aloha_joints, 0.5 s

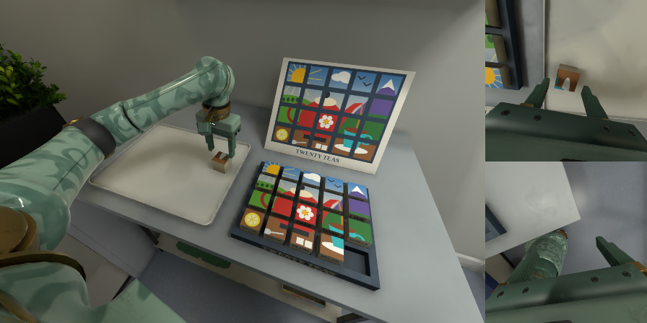R joints 83 77 -70 142 -131 115 -153, 350 -291 79, 0 0 -100, 0 -100 0, 110. L joints 75 52 -51 102 128 -138 -82, 524 307 79, 0 0 -100, -6 100 0, 62. Torso joints 216. Base. Head 30 45. Camera 192 41 451, 61 35 -71, 50 -87 0
[1.306, 0.900, -0.896, 1.780, 2.229, -2.406, -1.434, 0.56, 1.457, 1.339, -1.213, 2.487, -2.278, 2.013, -2.679, 1.00, 0.216, 0.000, 0.000, 0.000, 0.525, 0.785]

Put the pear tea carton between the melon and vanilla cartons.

[1.220, 0.891, -0.853, 1.785, 2.144, -2.369, -1.479, 0.56, 1.460, 1.339, -1.211, 2.488, -2.276, 2.015, -2.679, 1.00, 0.215, 0.000, 0.000, 0.000, 0.524, 0.785]
